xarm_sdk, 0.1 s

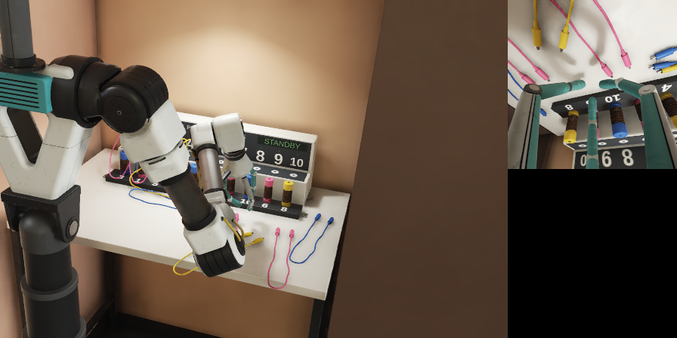R 520 -324 68, 37 -13 -92, 72 67 19, 27, tips 0 -20 200, 17 10 200, -17 10 199. Base. Camera -886 -646 864, 88 19 -43, 25 -97 8
arm.set_servo_cartesian([520.1, -324.2, 67.8, 168.1, 19.6, 128.8])
arm.set_gripper_position(131)
arm.move_thumb(0.0, -19.9, 199.7)
arm.move_index(16.6, 9.9, 199.7)
arm.move_middle(-17.4, 10.2, 199.2)
base.move(0.0, 0.0, 0.0)

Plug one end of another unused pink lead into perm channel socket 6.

arm.set_servo_cartesian([511.5, -356.5, 61.5, 174.6, 19.1, 146.2])
arm.move_thumb(0.0, -20.2, 198.8)
arm.move_index(16.9, 10.2, 199.8)
arm.move_middle(-17.4, 10.0, 200.0)
base.move(-0.1, 0.0, 0.0)
